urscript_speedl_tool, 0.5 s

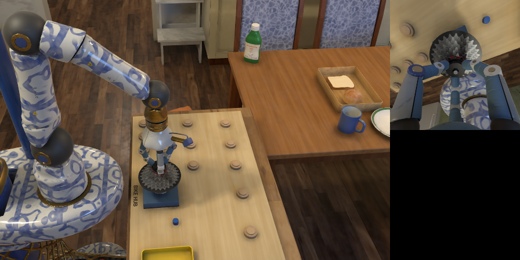R -93 844 810, 0 100 0, -75 0 -66, 28, tips 0 -21 145, 19 12 146, -19 12 146. Base. Camera 995, 1 66 75, 100 -1 0

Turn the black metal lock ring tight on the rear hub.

speedl(in_tool([0.001, 0.001, 0.000, -0.01, 0.00, 0.69]), a=5)
rq_move(192)
set_thumb([0.000, -0.059, 0.030])
set_index([0.071, 0.037, 0.045])
set_middle([-0.069, 0.039, 0.045])
set_base([0.000, 0.000, 0.000])
